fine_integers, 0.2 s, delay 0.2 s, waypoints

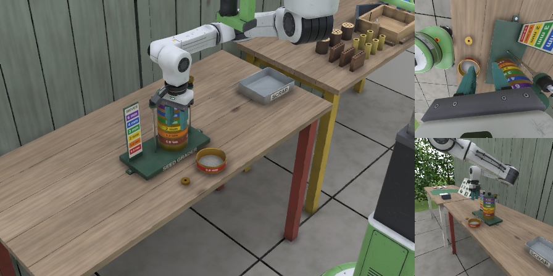R 614 227 199, 0 0 -100, 95 31 0, 38. Base. Camera -408 1129 1201, 55 -56 -62, -71 -71 1
61368,22739,19948,-18458,-25354,-17,3767,0,0,0

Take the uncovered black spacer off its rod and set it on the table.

67433,21118,27110,-22190,-22226,-15,3867,23,-21,2
